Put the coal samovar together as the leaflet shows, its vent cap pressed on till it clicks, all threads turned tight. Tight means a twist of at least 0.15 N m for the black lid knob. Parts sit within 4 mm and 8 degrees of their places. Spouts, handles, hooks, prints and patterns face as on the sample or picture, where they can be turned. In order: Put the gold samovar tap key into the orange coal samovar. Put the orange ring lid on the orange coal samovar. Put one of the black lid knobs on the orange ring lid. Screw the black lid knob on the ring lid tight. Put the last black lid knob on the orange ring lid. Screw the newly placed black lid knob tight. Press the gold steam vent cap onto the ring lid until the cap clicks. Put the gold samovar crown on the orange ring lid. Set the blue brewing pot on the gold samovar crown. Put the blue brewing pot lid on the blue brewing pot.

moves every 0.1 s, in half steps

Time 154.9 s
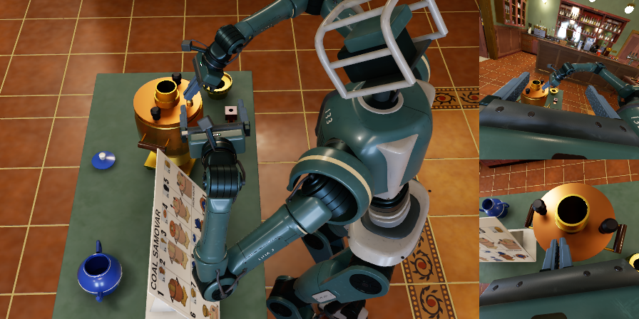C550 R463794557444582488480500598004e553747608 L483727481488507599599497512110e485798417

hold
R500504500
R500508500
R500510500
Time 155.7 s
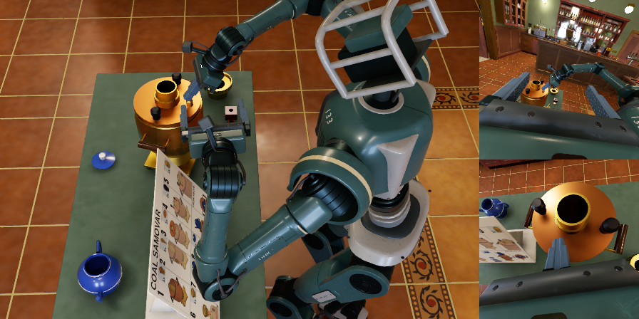C550 R462795557443581488480500598000e553748608 L484727480488507599599497512110e485798417

R500518500
R500522500
R500524500
R500526500
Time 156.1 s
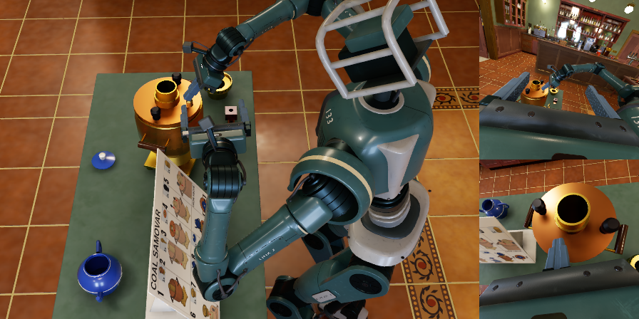C550 R462795557442581488480500598000e553749609 L484727480488507599599497512110e485798417

hold
hold
R500518500
R500510500
R500500500
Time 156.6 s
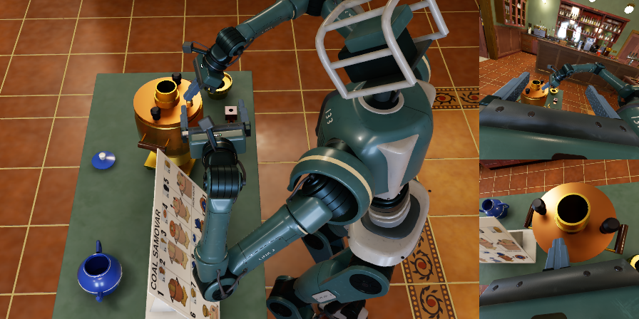C550 R462795557443581488480500598000e553749609 L484727480488507599599497512110e485798417

R500494500501500496531
R500492500
hold
hold
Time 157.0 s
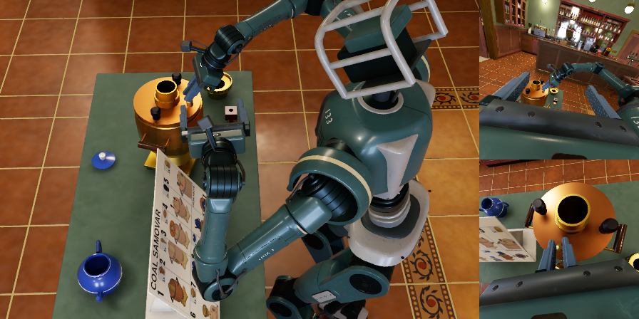C550 R463794557444582489480500598018e553748608 L483727480488507599599497512110e485798417

hold
hold
hold
R503508500
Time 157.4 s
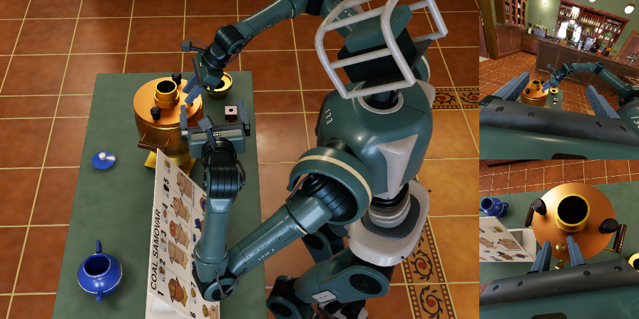C550 R462794557444582489480500598031e553748608 L483727480488507599599497512110e485798417

R504518501
R504524501
R506524500
R506518500
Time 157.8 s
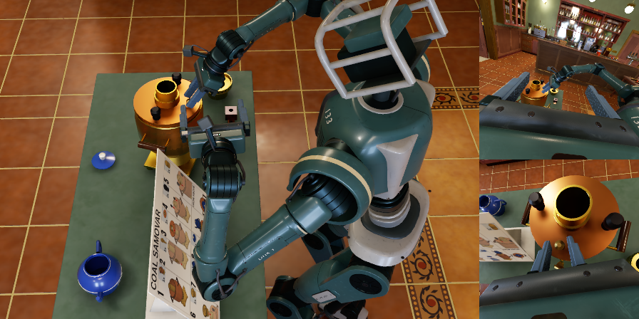C550 R463798557444582489480500598031e553750609 L483727481488507599599497512110e485798417

R504512501e501500501
R501506501e499498499
Re499498499
hold
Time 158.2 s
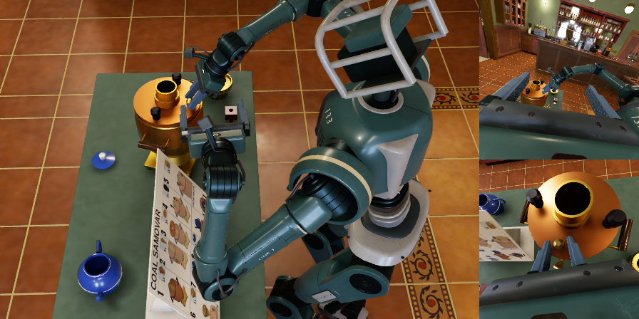C550 R464800557444582489480500598031e554750609 L483727480488507599599497512110e485798417

R500500500500500500469
hold
hold
hold
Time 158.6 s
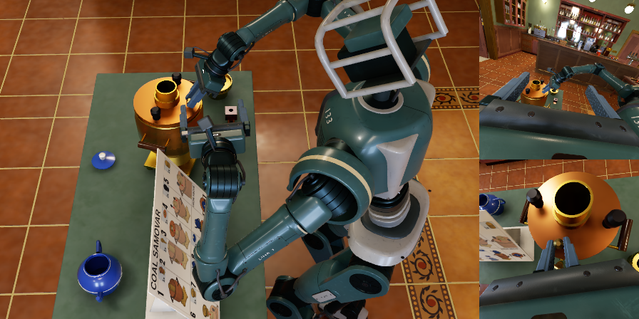C550 R464800557444582489480500598018e554750609 L483727481488507599599497512110e485798417

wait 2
R500494500
R500488500
hold
R499496501
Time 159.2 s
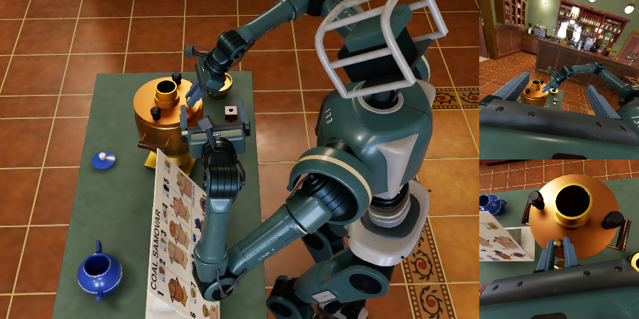C550 R464798557444582489480500598018e554749609 L483727480488507599599497512110e485798417

hold
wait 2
R500506500
R500512500500500500513
R500512500
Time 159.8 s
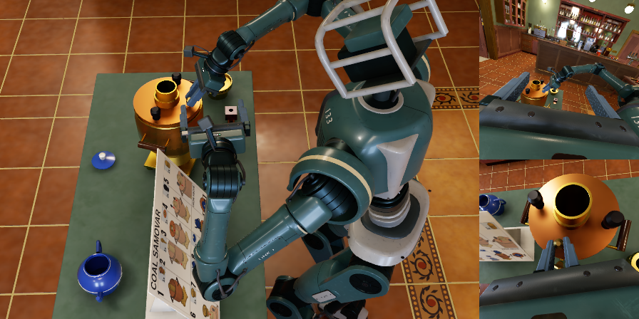C550 R464799557444582489480500598020e554749609 L483727480488507599599497512110e486798417

hold
hold
hold
R499492499
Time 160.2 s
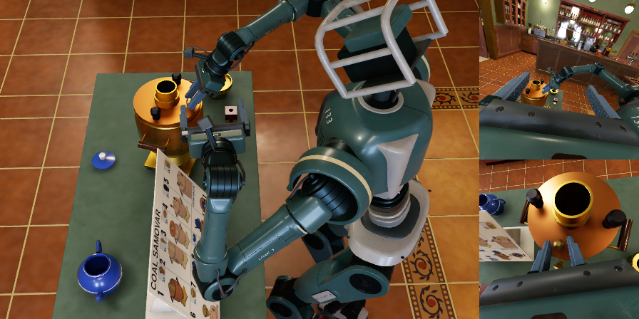C550 R464800557444582489480500598031e553750609 L483727481488507599599497512110e485798417

R496482499
R496476499
R496478499
R496482499
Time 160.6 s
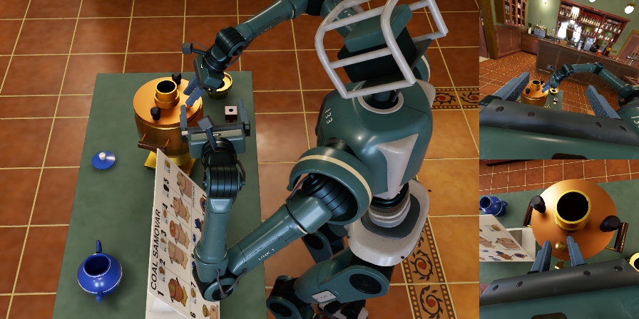C550 R463795557444582489480500598031e553748608 L483727481488507599599497512110e485798417

R497486500
hold
hold
hold
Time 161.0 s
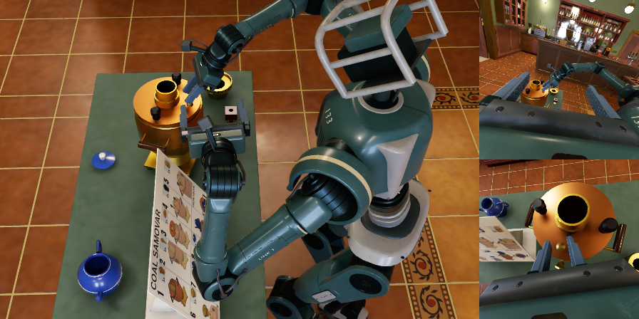C550 R463794557444582489480500598031e553747608 L483727481488507599599497512110e486798417

R500500500500500500469
hold
hold
hold
